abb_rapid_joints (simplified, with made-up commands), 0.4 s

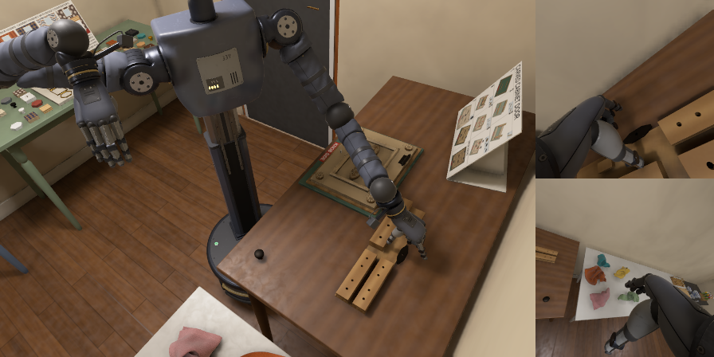R joints -4 110 43 126 102 -81 48, 402 -299 563, 0 0 -100, 100 0 0, 96, tips 15 -12 123, 21 106 124, 4 106 125, -13 107 122, -28 104 102. L joints 31 20 -23 60 1 -58 49, 652 341 43, 0 0 -100, -85 -53 0, 64, tips 16 5 125, 15 -105 124, 6 -44 74, -10 -41 66, -22 -39 60. Torso joints 878. Base. Camera 1104 -182 1052, -66 18 -72, 38 92 -11
T_ROB_R: MoveAbsJ [-4.5,109.9,42.7,125.7,101.8,-81.0,48.2], v10, fine, tool0;
T_ROB_R: g_MoveTo 96.0;
T_ROB_R: Set_thumb [15.0,-12.1,123.1];
T_ROB_R: Set_index [21.1,105.7,124.2];
T_ROB_R: Set_middle [4.0,106.3,125.3];
T_ROB_R: Set_ring [-12.5,106.7,121.6];
T_ROB_R: Set_little [-28.2,104.4,102.2];
T_ROB_L: MoveAbsJ [31.3,20.4,-22.7,60.3,1.4,-58.2,49.0], v10, fine, tool0;
T_ROB_L: g_MoveTo 64.1;
T_ROB_L: Set_thumb [16.0,4.7,125.2];
T_ROB_L: Set_index [14.9,-105.2,123.8];
T_ROB_L: Set_middle [6.0,-43.6,74.4];
T_ROB_L: Set_ring [-10.1,-40.6,66.4];
T_ROB_L: Set_little [-21.5,-38.7,59.6];
Set_torso [877.6];
Set_base [0.0,0.0,0.0];

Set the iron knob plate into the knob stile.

T_ROB_R: Set_thumb [14.9,-12.0,123.1];
T_ROB_L: MoveAbsJ [31.2,20.4,-22.8,60.4,1.5,-58.3,48.9], v10, fine, tool0;
T_ROB_L: g_MoveTo 50.1;
T_ROB_L: Set_thumb [15.2,-3.2,124.2];
T_ROB_L: Set_index [14.9,-91.2,125.5];
T_ROB_L: Set_middle [5.9,-43.6,74.6];
T_ROB_L: Set_ring [-10.1,-40.5,66.7];
T_ROB_L: Set_little [-21.2,-38.7,59.6];
Set_base [-0.1,0.1,0.0];
